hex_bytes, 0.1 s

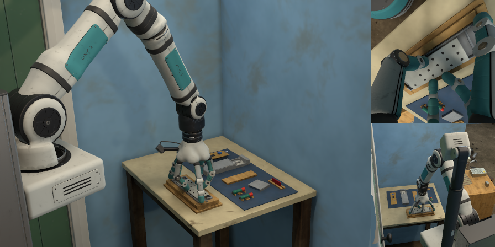R -8 791 1520, 0 100 0, 87 0 50, 33, tips 0 -25 145, 92 -30 145, 13 20 145, -14 20 145, -89 -29 145. Camera 828, -2 36 93, 100 4 0

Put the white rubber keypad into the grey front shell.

800800800800800800E2E800800800800800800800800800800800800800800800
